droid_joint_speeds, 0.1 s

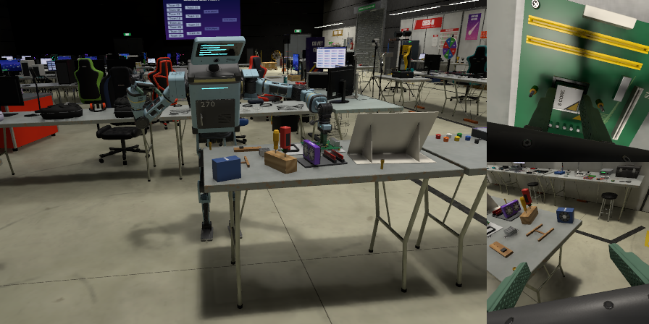R joints 16 46 70 141 -74 88 -15, 319 -388 356, 78 50 -36, 59 -79 18, 110. L joints 97 67 -83 57 -90 78 -100, 498 629 41, 0 0 -100, -100 0 0, 34. Torso joints 425. Base. Camera 2566 -87 611, -95 10 -30, 12 99 -2

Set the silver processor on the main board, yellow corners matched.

[0.00, 0.00, -0.01, 0.00, 0.00, 0.00, 0.00, 0.00, -0.04, -0.04, 0.00, -0.07, 0.01, -0.05, -0.03, 1.00, 0.000, 0.000, 0.000, 0.00]
